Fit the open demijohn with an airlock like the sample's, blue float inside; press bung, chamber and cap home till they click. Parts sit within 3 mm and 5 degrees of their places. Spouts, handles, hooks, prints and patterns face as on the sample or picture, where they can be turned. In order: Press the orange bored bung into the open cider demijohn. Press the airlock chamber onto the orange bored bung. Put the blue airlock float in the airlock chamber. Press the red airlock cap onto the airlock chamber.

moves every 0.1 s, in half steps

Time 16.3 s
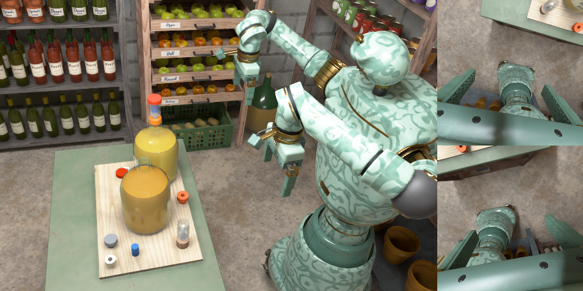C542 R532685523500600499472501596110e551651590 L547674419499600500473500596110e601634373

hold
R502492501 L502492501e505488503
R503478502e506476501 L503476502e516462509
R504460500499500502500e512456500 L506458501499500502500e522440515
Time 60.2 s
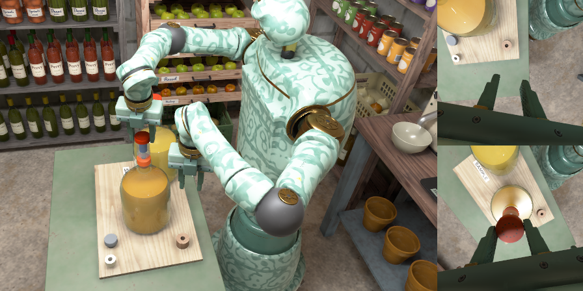C542 R461682455500599512600501493044e472639518 L496696426500600500600500493034e538647369

hold
hold
hold
R498518499
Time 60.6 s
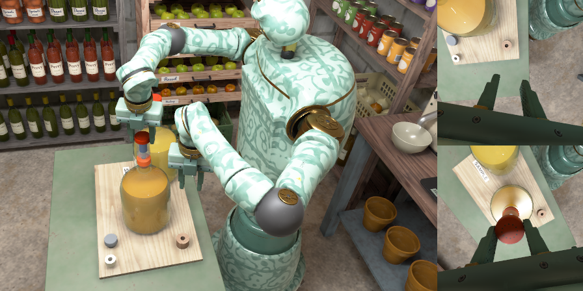C542 R461683455500599512600501493043e472639518 L496696426500600500600500493034e538647369

R500508500
R500502500
R502496501
hold
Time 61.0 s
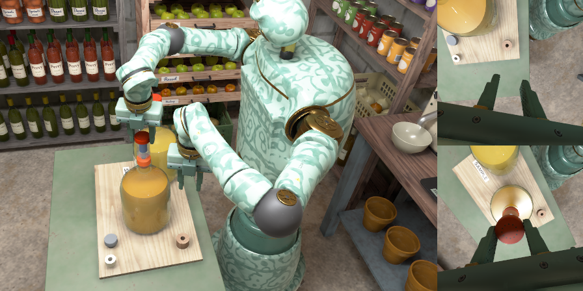C542 R460683455500599512600500493043e472639519 L495696426500600500600500493034e538647368

hold
hold
R500496500500500500522
hold
R502496501
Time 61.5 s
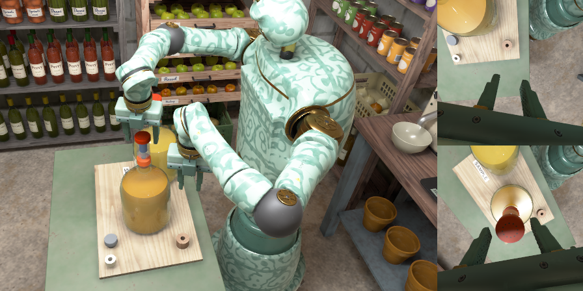C542 R460682455500599512600500493065e472639519 L495696426500600500600500493034e538647369

hold
R502492501
R500476500
R502458504e506480497
R508442509
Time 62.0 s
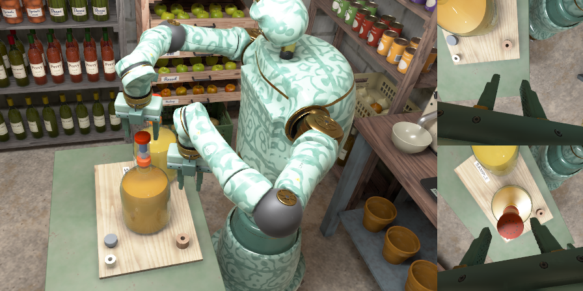C542 R461677455501599512600500493065e473636519 L495696426500600500600500493034e538647368

R517438526
R531444547
R542462563501500498525
R549484572
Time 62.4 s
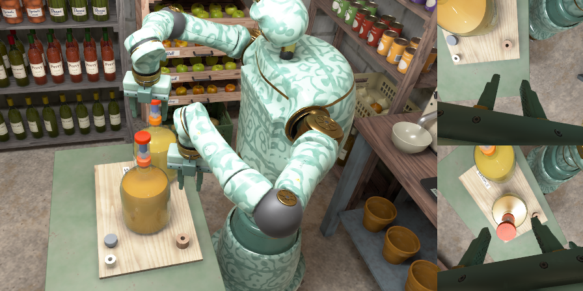C542 R465667461500599512600501494067e471629527 L495696426500600500600500493034e538647368

R551500568
R551508559
R545510546
R536508534
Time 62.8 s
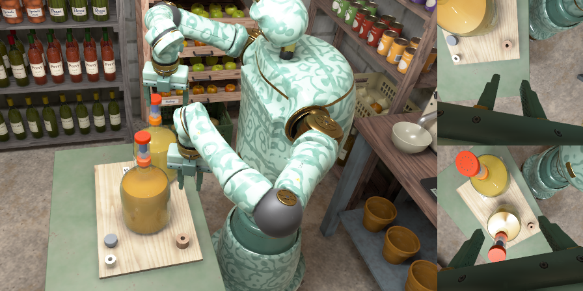C542 R476667476500599512600500494090e467631539 L495696426500600500600500493034e538647368

R523506520
R511504509500500500500
hold
hold
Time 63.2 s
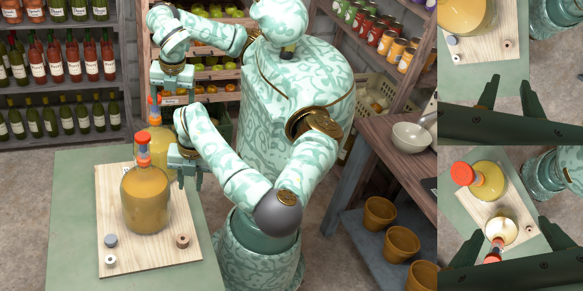C542 R479668478500599512600500494090e466633541 L495696426500600500600500493034e538647368

hold
hold
hold
hold
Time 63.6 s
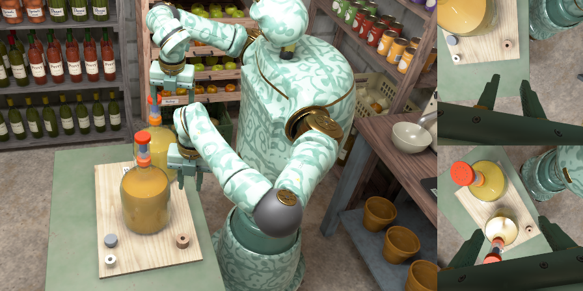C542 R479668478501599512600500494090e466633541 L495696426500600500600500493034e538647368

hold
hold
hold
hold
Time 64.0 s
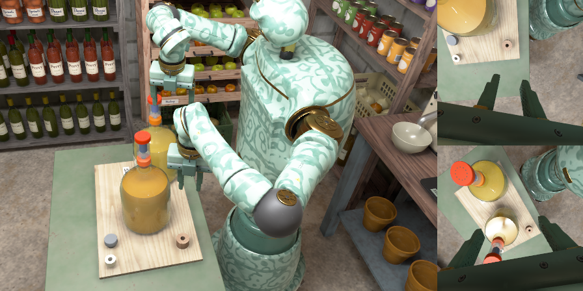C542 R479668478501599512600500494090e466633541 L495696426500600500600500493034e538647368

done
